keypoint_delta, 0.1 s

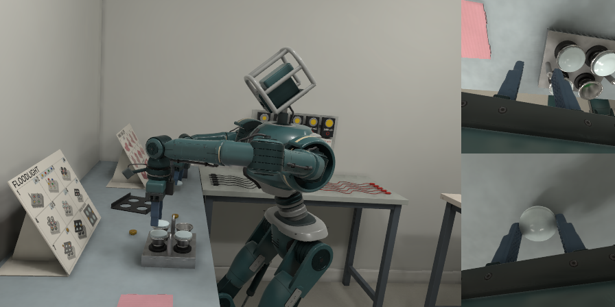R -217 521 1771, -13 99 3, 22 0 98, 51. L -175 410 999, 0 100 1, 0 -1 100, 42. Base. Camera 574, 2 20 98, 100 -9 0

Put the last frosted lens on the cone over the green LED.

R509496445507498499472498482 L478495479500500499501500500 B500500500
